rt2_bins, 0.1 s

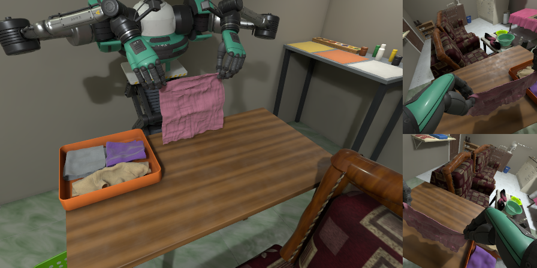R 477 -126 259, -8 34 -94, 100 0 -9, 0, tips 14 42 126, 22 50 125, 4 51 126, -13 47 122, -27 49 110. L 475 77 250, -11 -34 -94, -99 0 11, 0, tips 16 -44 122, 21 -57 125, 4 -57 124, -13 -53 122, -28 -55 109. Base. Camera 1140 -333 541, -73 38 -56, 46 89 1

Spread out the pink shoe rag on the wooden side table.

0 128 128 128 128 128 128 255 128 128 128 128 128 128 128 128 128 128 128 128 128 128 128 128 128 128 128 128 128 255 128 128 128 128 128 128 128 128 128 128 128 128 128 128 128 128 128 128
